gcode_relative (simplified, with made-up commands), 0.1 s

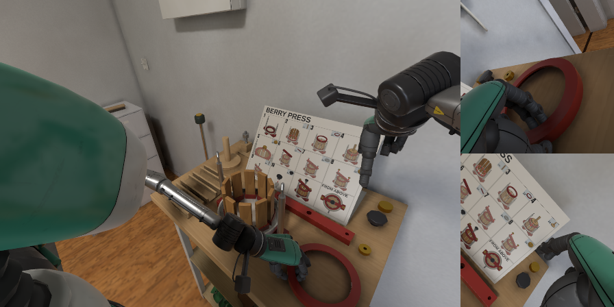R 558 -262 294, 0 0 -100, 100 -1 0, 96, tips 15 -12 123, 23 106 124, 6 106 125, -10 40 66, -21 39 60. L 412 -163 19, 10 -18 -98, -46 86 -21, 19, tips 15 -30 124, 24 -64 126, 6 -65 125, -10 -41 66, -21 -39 60. Base. Camera 119 -205 580, 71 44 -54, 47 -88 -10

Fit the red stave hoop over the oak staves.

T2 G91 G1 X0.0 Y0.0 Z0.0 A0.0 B0.0 C0.0 S16.6
